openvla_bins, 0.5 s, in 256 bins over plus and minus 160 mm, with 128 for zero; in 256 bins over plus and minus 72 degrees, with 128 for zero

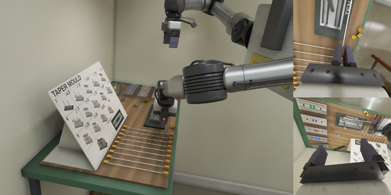R 114 -262 1101, -8 92 38, 19 39 -90, 94. L 76 96 1007, -3 74 67, 99 12 -9, 11. Base. Camera 542, 8 -92 -38

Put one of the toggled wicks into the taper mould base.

128 128 128 128 128 128 255 115 113 160 128 131 129 17 128 128 128
